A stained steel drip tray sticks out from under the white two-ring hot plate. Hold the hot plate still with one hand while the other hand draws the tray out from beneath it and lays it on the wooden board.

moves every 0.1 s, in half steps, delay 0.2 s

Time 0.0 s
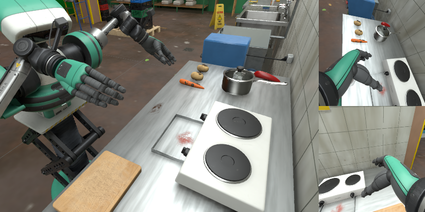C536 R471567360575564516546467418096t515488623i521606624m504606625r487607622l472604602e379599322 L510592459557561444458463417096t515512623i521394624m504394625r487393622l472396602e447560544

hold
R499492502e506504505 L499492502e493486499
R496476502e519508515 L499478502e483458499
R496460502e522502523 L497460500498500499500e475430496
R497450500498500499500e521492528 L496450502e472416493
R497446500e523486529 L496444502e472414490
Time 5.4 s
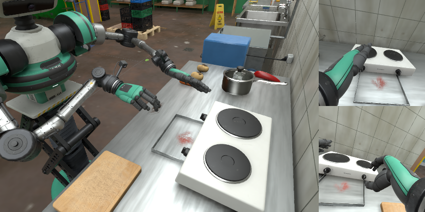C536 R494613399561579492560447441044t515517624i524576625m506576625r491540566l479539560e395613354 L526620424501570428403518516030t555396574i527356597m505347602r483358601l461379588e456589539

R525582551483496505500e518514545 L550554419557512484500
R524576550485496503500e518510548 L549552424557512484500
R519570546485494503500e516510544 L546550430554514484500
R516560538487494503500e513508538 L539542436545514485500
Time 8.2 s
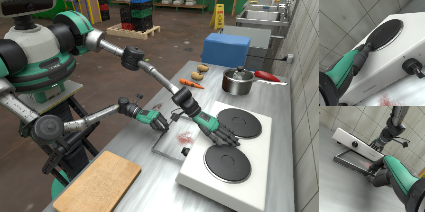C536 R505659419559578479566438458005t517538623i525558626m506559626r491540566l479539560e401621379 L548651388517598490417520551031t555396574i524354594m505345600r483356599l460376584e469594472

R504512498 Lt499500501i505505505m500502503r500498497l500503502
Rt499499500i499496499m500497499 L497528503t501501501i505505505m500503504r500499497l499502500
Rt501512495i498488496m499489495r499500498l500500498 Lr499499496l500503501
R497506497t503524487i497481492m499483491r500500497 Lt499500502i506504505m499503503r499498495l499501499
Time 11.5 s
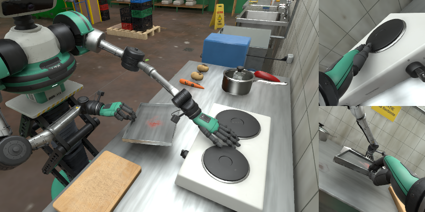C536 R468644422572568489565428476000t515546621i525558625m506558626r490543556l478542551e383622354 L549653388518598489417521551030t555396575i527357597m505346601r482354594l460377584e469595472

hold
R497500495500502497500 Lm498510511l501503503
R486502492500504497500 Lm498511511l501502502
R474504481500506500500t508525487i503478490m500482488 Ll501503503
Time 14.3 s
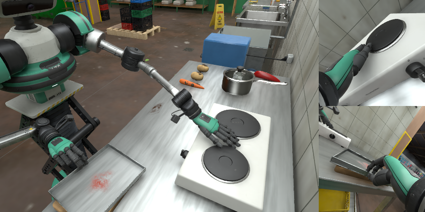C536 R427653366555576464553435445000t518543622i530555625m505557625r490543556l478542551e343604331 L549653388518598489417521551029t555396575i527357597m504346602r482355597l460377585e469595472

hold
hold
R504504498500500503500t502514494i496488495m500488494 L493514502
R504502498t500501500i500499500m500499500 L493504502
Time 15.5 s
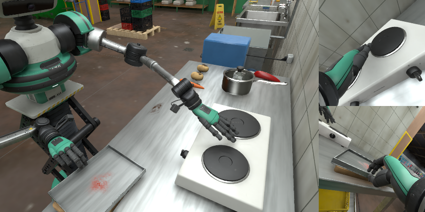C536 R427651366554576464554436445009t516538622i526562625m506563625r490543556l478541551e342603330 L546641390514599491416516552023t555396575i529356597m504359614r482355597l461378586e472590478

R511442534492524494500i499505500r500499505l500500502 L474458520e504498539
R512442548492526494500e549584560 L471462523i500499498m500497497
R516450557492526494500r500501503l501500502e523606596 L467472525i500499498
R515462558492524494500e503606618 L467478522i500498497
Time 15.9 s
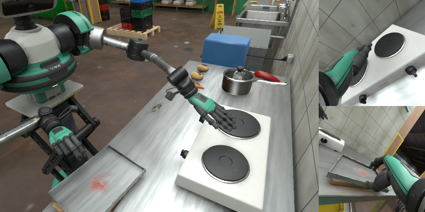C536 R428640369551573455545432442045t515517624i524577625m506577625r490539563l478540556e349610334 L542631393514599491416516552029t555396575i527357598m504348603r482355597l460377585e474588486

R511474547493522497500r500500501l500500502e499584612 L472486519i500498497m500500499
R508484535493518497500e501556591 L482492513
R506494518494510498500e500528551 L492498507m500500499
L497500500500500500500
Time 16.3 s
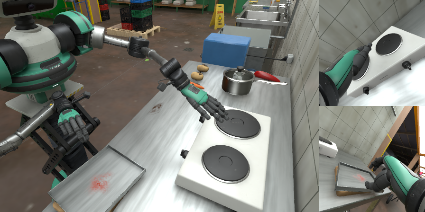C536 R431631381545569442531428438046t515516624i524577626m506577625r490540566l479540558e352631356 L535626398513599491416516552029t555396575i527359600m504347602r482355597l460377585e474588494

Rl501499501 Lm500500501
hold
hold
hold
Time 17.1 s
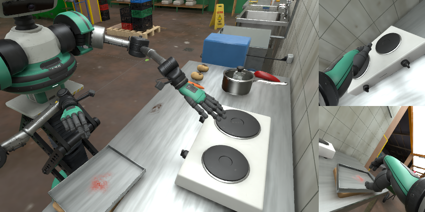C536 R432631383543567439528426439046t515516624i524577626m506577625r490540566l479539560e352634362 L534626399513599491416516552028t555396575i527359600m504347602r482355597l460377585e474588495

hold
hold
hold
hold
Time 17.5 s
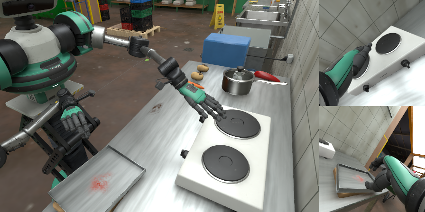C536 R432631383543567439528426439046t515516624i524577626m506577625r490540566l479539560e352634362 L534626399513599491416516552028t555396575i527359600m504347601r482355597l460377585e474588495

hold
hold
hold
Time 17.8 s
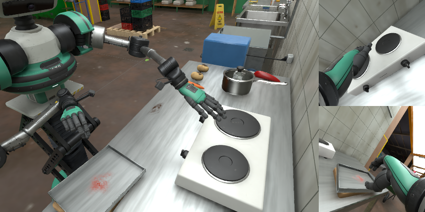C536 R432631383543567439528426439046t515516624i524577626m506577625r490540566l479539560e352634362 L534626399513599491416516552028t555396575i527359600m504347601r482355597l460377585e474588495

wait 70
Li500498497
hold
hold
hold
hold
hold
hold
hold
hold
hold
hold
hold
hold
hold
hold
hold
hold
hold
hold
hold
hold
hold
hold
hold
hold
hold
hold
hold
hold
hold
hold
hold
hold
hold
hold
hold
hold
hold
hold
hold
hold
hold
hold
hold
hold
hold
hold
hold
hold
hold
hold
hold
hold
hold
hold
hold
hold
hold
hold
hold
hold
hold
hold
hold
hold
hold
hold
done
